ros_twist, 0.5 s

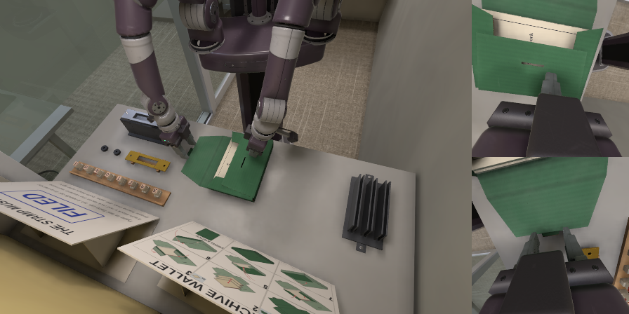R 382 -266 31, 5 16 -99, 95 -30 0, 50. L 420 -34 49, -8 -24 -97, -94 33 -1, 0. Base. Camera 873 -5 722, -54 -11 -83, -3 99 -11

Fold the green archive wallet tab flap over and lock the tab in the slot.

right_twist: {linear: {x: 0.001, y: 0.001, z: -0.026}, angular: {x: 0.00, y: 0.00, z: 0.00}}
right_gripper: {position: 0.050}
left_twist: {linear: {x: 0.000, y: 0.000, z: 0.001}, angular: {x: 0.00, y: 0.00, z: 0.00}}
left_gripper: {position: 0.000}
cmd_vel: {linear: {x: 0.000, y: 0.000}, angular: {z: 0.000}}
